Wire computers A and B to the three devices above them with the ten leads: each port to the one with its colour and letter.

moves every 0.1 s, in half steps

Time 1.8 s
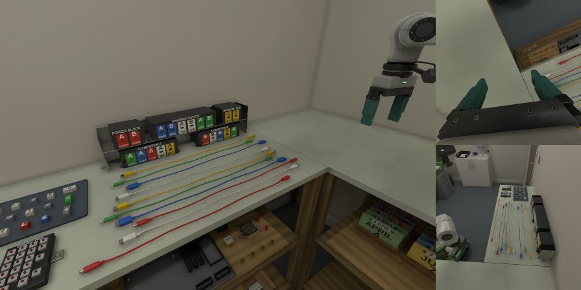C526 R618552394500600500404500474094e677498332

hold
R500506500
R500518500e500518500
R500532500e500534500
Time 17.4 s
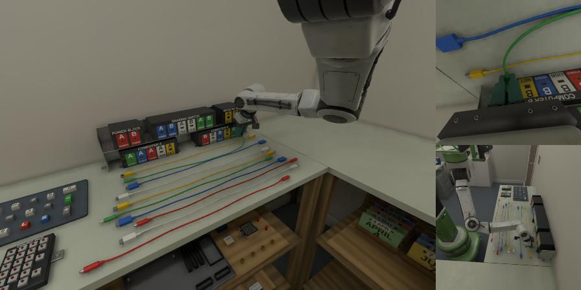C526 R521595476478591536414500449010e577532381

R493498509
R493498509e496492511
R493498509e496492511
R495500509e495494509
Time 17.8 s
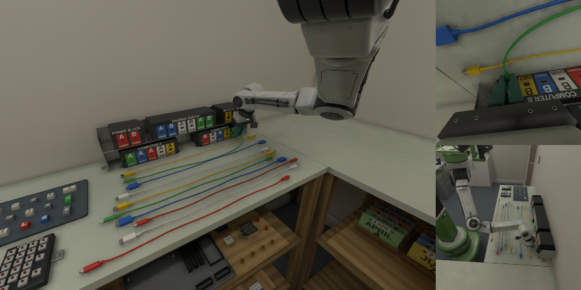C526 R520595478478591536414500449010e575531383

R495500509
R493500509
R493498509
R493500509
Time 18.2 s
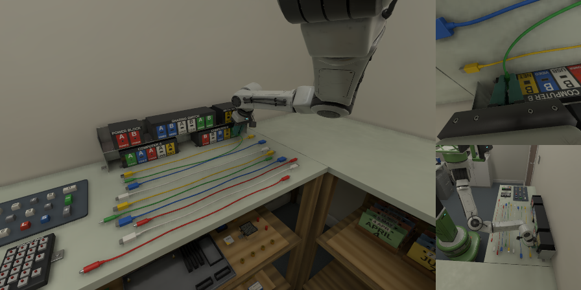C526 R519595480479591536414500449010e574530385

R492500511
R492500511
R492500513
R490500516
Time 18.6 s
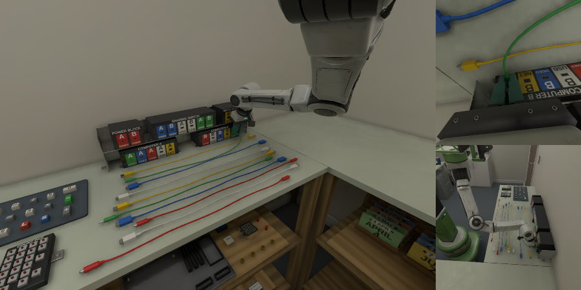C526 R518595482479591536414500449010e572529387

R490500516
hold
hold
R498500500502500502500
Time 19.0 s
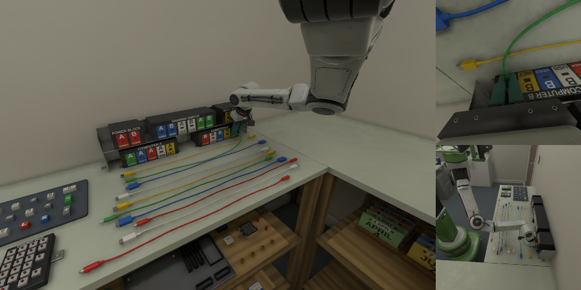C526 R518595482479591535414500449010e571529388

hold
hold
hold
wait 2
R498500500504498501510
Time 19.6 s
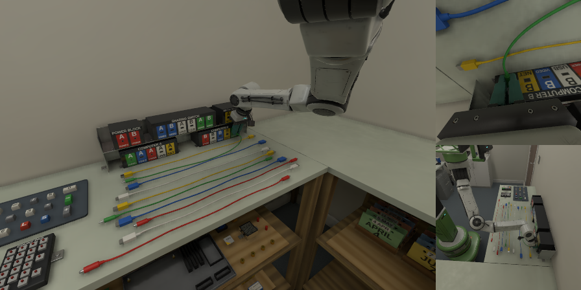C526 R518595482479591536414500449010e572529387

R498500498
hold
hold
hold
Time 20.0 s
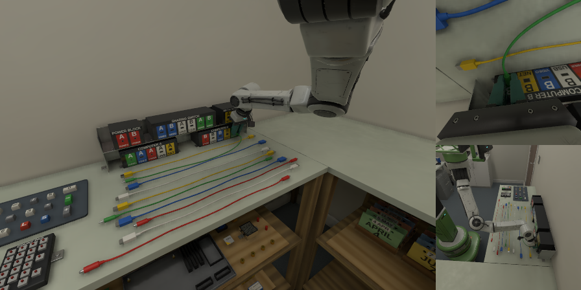C526 R517595482478590537414500448019e572530386

hold
hold
R502498500
hold
hold
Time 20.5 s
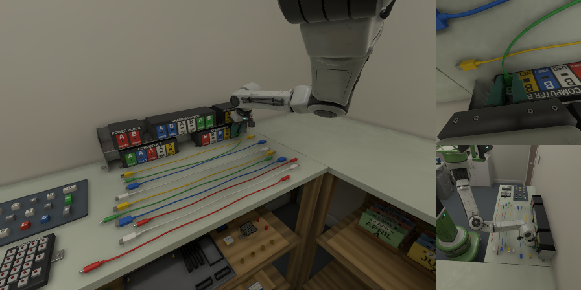C526 R518595482478590537414500449020e572530386

R500500500
R502496498
R506478487
R508460472500498500500
R483458456500486500500
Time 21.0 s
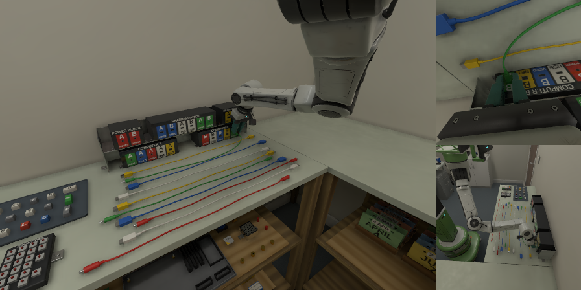C526 R519592480478590537414500448020e576530384

R449470445500474500505e519494491
R424484441500466498500e504494501
R418494442500462498500e495496507
R414500445500462500500e487498510
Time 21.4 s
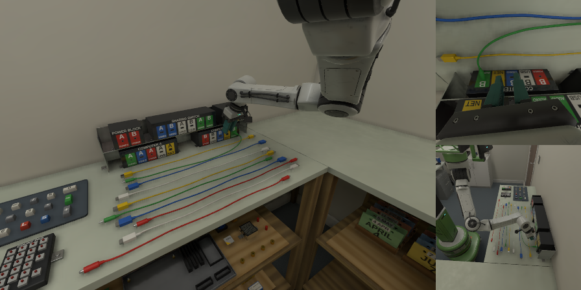C526 R505587467471590531429501430025e577529383

R414500445500462500500
R414498443500462500500
R414500443500462500500
R414500443500462500500e473494523
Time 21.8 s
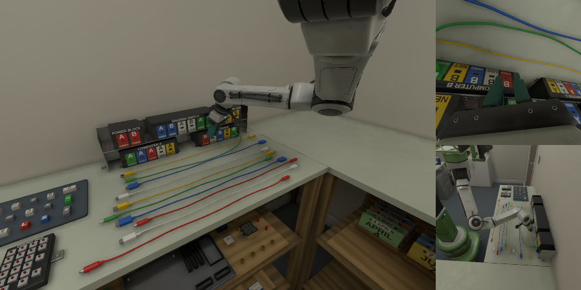C526 R487587455464590522451502413025e573529386

R416498445500464500500e470490527
R416498445500464500500e466492526
R416498445500462500500e460492527
R416498445500462500500e456490527
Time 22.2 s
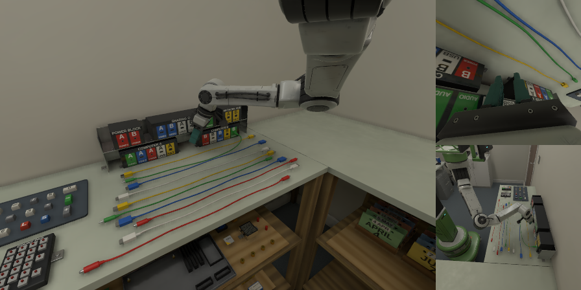C526 R469587443459591512476502403025e566527392

R418498444500462500500e454490528
R418500442500462500500e448492527
R418498444500464500500e443490525
R416498445500464502500e439488526
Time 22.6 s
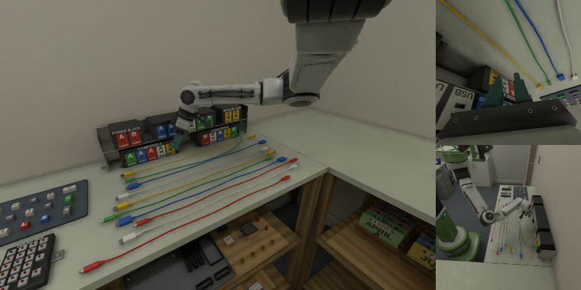C526 R453587433458591502501502400025e554525398

R418498444500462502500
R418498444502462500500
R418498444502462500500
R418500444500464500500
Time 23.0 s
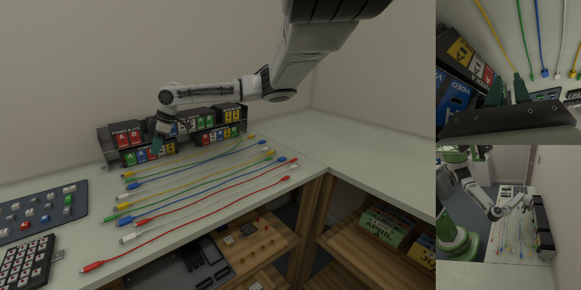C526 R433586419459591489532503405025e539523402

R420498446500464500500e421484511
R432502454500470502500e428486507
R446508464500480502500
R464512477500490500500
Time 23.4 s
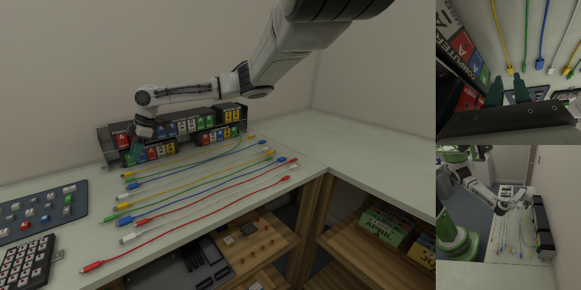C526 R420587411462591481550503413025e524520404

R478514487
R491510495
R495504497
hold
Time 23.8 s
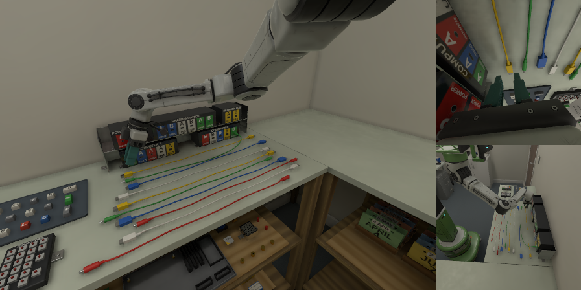C526 R416589408463591480553503415025e521521403

R500500500
hold
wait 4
R502498500
hold
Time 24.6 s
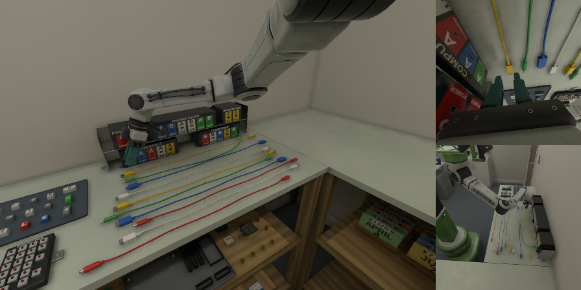C526 R415589408463591480552503415025e521521403

hold
hold
R497518494498498498500
R492538491496496499500
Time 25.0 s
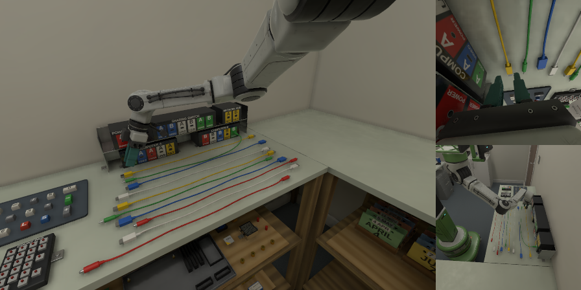C526 R415592407463591479553502415025e520522403

R491548491496494499500
R493542493498496498500
R497532494
R498520498
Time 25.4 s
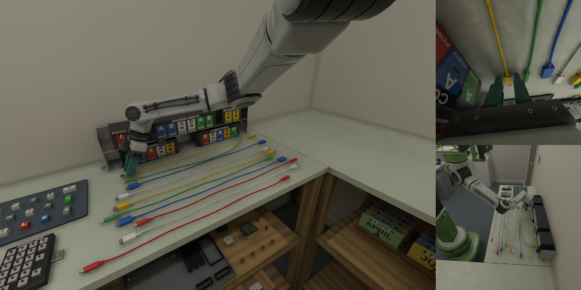C526 R414600406465591477555500417025e516525400

R500508500
R500502500
hold
R500500500500500500475
hold
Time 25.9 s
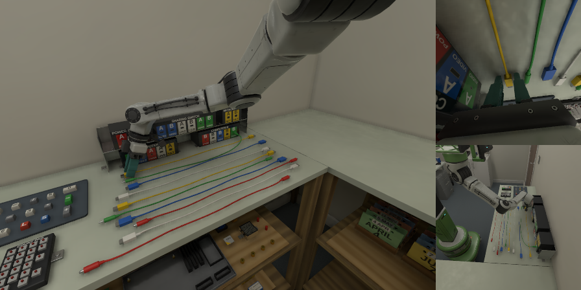C526 R414601406465591477555500417025e515526399

hold
hold
hold
hold
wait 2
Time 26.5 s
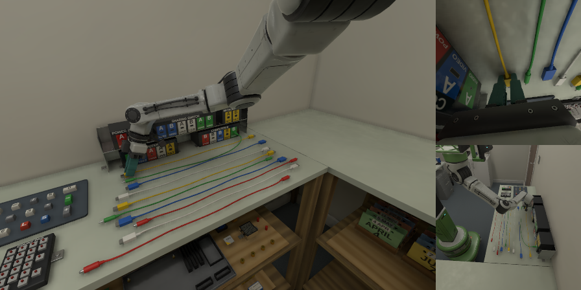C526 R414601406465591477555500417014e515526399

R500472500500502500500e506482511
R504448501500506500500
R516454510500518500500
R525476514500530500500
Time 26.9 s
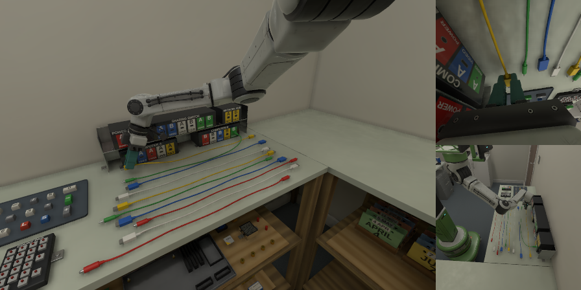C526 R415594407463591479550500413014e519523402

R529490520500536500500
R531494519500538500500
R531496519500538500500
R531496519500538500500e541518489
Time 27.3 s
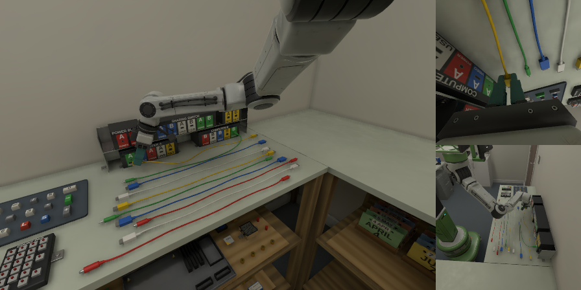C526 R422592412459591491521500402014e529527400

R531498519500540500500
R531498519500540500500
R531498519500538500500
R531496519500538500500
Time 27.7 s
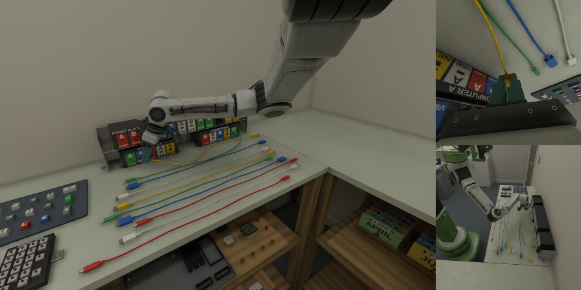C526 R429591416458591503492500400014e537532396

R531496519500538500500
R531496519500538500500
R534496521500538500500e521520482
R533496519500538500500e519518481
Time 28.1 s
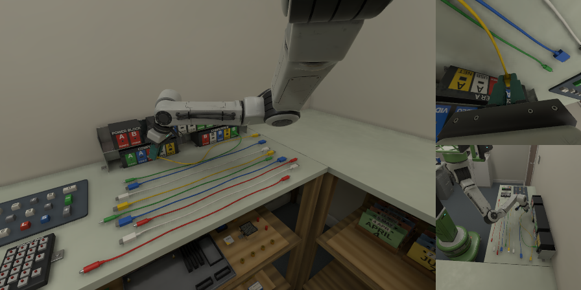C526 R435591419460590514468500405014e542538392

R533496519500538500500e515520479
R533498519500538500500
R535498519500538498500
R535496519500538498500
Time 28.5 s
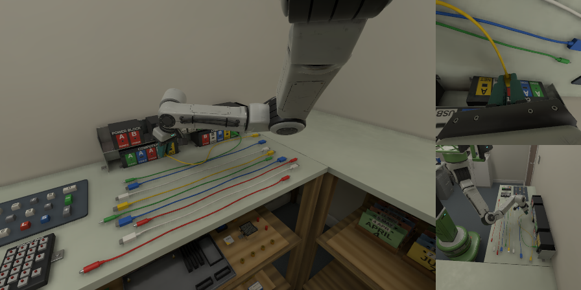C526 R443590424466591525440500420014e545542387

R533496519500538500500
R533498519500540500500
R535498519502540500500
R533500519502536500500e500512486
